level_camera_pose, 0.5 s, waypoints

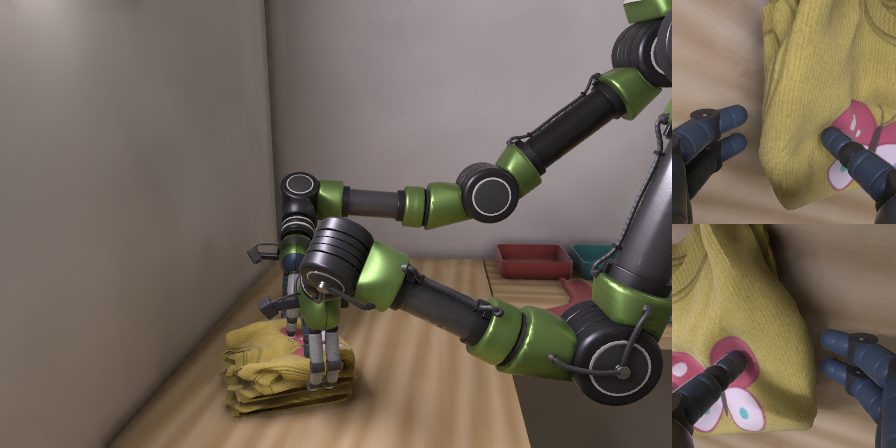R -89 400 976, -9 96 -26, -8 26 96, 54, tips 0 -36 146, 12 35 146, -12 35 147. L -44 401 816, -10 97 23, -24 -25 94, 54, tips 0 36 145, 12 -35 147, -12 -35 147. Base. Camera 467, -1 23 97, 100 3 0
R478600494491596474492526596054t500500500i500500500m500500500 L489600454490597523476475594054t500500500i500500500m500500500 B500500500

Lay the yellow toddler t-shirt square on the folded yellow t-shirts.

R478600493491595469492530595028t500515500i500486500m500486500 L489600455489596527476471593028t500485500i500514500m500514500
